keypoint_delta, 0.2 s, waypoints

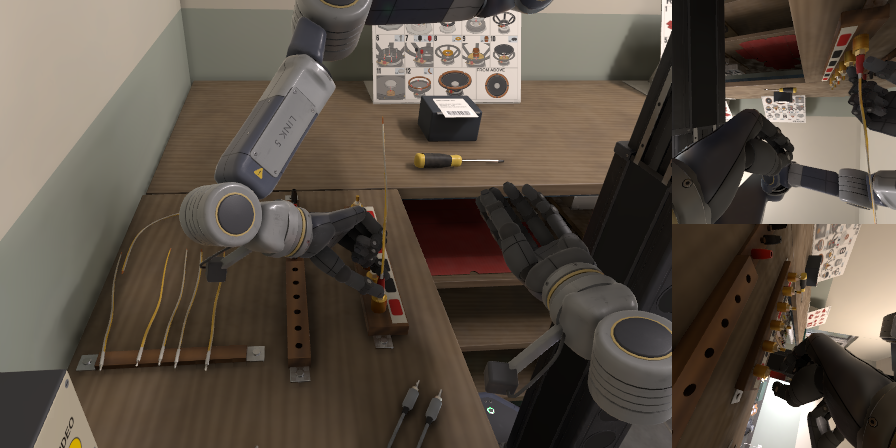R 68 427 508, 76 61 -22, 28 0 96, 9, tips 15 30 124, 15 64 126, 6 44 74, -10 40 66, -21 39 60. L 186 297 497, -46 -46 76, -39 -66 -64, 0, tips 15 -41 123, 22 -51 126, 4 -50 125, -12 -51 122, -27 -53 109. Base. Camera 493, 2 56 83, 100 -3 0

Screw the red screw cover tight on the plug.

R501500499501500506497500495t500505500i500493500m500500500r500500500l500500500 L500500499t500498499i499503499m500500500r500500500l500500500 B500500500
